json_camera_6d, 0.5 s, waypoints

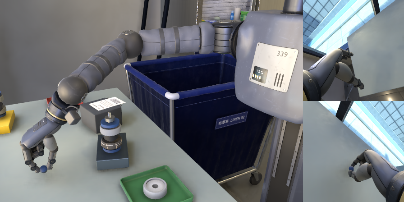R -289 174 697, 0 91 41, -91 17 -38, 6, tips 15 31 124, 16 59 125, 7 45 62, -10 43 56, -22 42 51. L 221 133 287, 1 92 39, 85 -21 48, 96, tips 15 12 123, 21 -106 124, 4 -106 125, -13 -107 122, -28 -104 102. Base. Camera 465, -1 -92 -39
{"right": {"position": [-0.289, 0.174, 0.697], "rotation": [0.412, 0.371, -0.832, -0.911, 0.170, -0.375], "gripper": 0.006, "thumb": [0.015, 0.031, 0.124], "index": [0.016, 0.059, 0.125], "middle": [0.007, 0.045, 0.062], "ring": [-0.010, 0.043, 0.056], "little": [-0.022, 0.042, 0.051]}, "left": {"position": [0.221, 0.133, 0.287], "rotation": [-0.519, -0.330, 0.789, 0.855, -0.209, 0.475], "gripper": 0.096, "thumb": [0.015, 0.012, 0.123], "index": [0.021, -0.106, 0.124], "middle": [0.004, -0.106, 0.125], "ring": [-0.013, -0.107, 0.122], "little": [-0.028, -0.104, 0.102]}, "base": [0.000, 0.000, 0.000]}

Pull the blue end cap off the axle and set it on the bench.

{"right": {"position": [-0.289, 0.180, 0.696], "rotation": [0.385, 0.019, -0.923, -0.911, 0.168, -0.376], "gripper": 0.000, "thumb": [0.016, 0.040, 0.122], "index": [0.017, 0.051, 0.122], "middle": [0.007, 0.045, 0.062], "ring": [-0.011, 0.043, 0.056], "little": [-0.022, 0.042, 0.051]}, "left": {"position": [0.221, 0.133, 0.287], "rotation": [-0.519, -0.329, 0.789, 0.855, -0.209, 0.476], "gripper": 0.096, "thumb": [0.015, 0.012, 0.123], "index": [0.021, -0.106, 0.124], "middle": [0.004, -0.106, 0.125], "ring": [-0.013, -0.107, 0.122], "little": [-0.028, -0.104, 0.102]}, "base": [0.000, 0.000, 0.000]}
